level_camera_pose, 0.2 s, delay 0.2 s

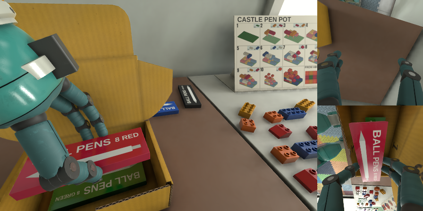R -89 152 118, 26 96 9, -35 1 94, 50, tips 0 -33 145, 12 34 146, -12 34 147. L -399 120 97, 0 100 -1, -93 0 -38, 126, tips 0 76 145, 12 -74 147, -12 -74 147. Base. Head -22 34. Camera 1048, 0 56 83, 100 0 0
R478538280526596509465501594050t500500500i500500500m500500500 L400530274500600499407500462126t500500500i500500500m500500500 B500500500 E500500

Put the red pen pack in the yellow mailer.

R474549281526596509469500595035t500509498i500494499m500490499 Li500501500
